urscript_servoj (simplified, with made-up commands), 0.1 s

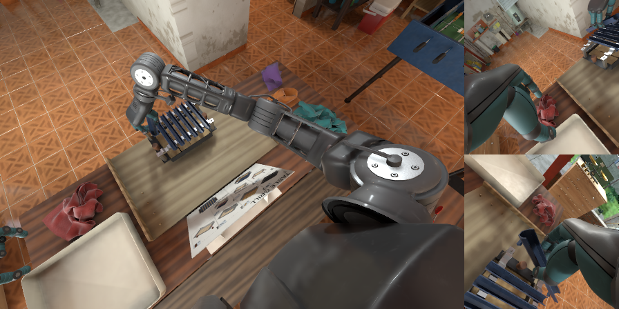R joints 53 20 -38 76 61 -83 -49, 638 -110 1124, 14 -13 -98, 20 97 -11, 15, tips 15 33 123, 23 62 125, 7 64 125, -10 43 56. L joints 33 52 -11 122 62 -93 15, 501 286 1255, 0 0 -100, -93 37 0, 40, tips 15 -9 124, 15 -84 125, 7 -43 74, -10 -40 66. Torso joints 601. Base. Head -50 68. Camera 197 -44 1660, 24 -29 -93, -77 -64 0
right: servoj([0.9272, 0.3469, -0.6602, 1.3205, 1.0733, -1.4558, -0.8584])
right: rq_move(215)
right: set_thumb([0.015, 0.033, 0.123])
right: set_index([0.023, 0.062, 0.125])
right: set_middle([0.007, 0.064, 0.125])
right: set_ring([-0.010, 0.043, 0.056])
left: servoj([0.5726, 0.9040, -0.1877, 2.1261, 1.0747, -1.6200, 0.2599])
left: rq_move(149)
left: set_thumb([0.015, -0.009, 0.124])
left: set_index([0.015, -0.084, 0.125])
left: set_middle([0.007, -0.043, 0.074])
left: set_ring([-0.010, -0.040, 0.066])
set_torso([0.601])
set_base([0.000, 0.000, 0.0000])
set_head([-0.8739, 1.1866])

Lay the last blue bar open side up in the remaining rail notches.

right: servoj([0.9223, 0.2976, -0.6852, 1.2128, 1.0460, -1.3827, -0.9122])
right: rq_move(254)
right: set_thumb([0.018, 0.063, 0.110])
right: set_index([0.021, 0.048, 0.120])
right: set_middle([0.006, 0.046, 0.116])
left: servoj([0.5707, 0.9040, -0.1862, 2.1268, 1.0759, -1.6191, 0.2603])
left: set_index([0.014, -0.084, 0.125])
left: set_middle([0.006, -0.044, 0.074])
left: set_ring([-0.010, -0.041, 0.065])
